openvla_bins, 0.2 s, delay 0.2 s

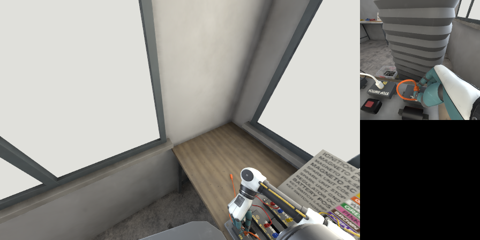R 268 466 502, 19 98 6, -93 20 -31, 0, tips 17 37 124, 17 57 125, 6 45 63, -10 43 56, -22 42 51. Base. Camera 737, 0 -77 -63

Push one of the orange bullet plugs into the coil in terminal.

128 128 128 128 128 128 0 128 128 128 128 128 128 128 128 128 128 128 128 128 128 128 128 128 128
